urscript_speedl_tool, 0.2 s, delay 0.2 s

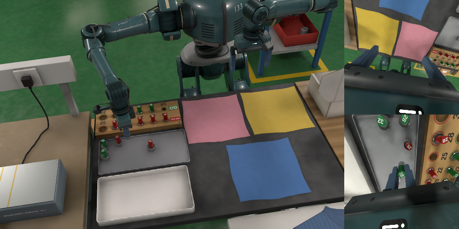R -247 998 890, 0 100 0, -29 0 96, 16. L 215 783 984, 0 100 0, -99 0 -15, 110. Base. Camera 1097, -5 72 70, 100 7 0

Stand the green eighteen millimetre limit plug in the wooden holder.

speedl(in_tool([-0.164, 0.115, -0.009, -0.02, 0.00, -0.38]), a=5) # right
rq_move(232) # right
speedl(in_tool([0.000, 0.000, 0.000, 0.00, 0.00, 0.00]), a=5) # left
rq_move(0) # left
set_base([0.000, 0.000, 0.00])
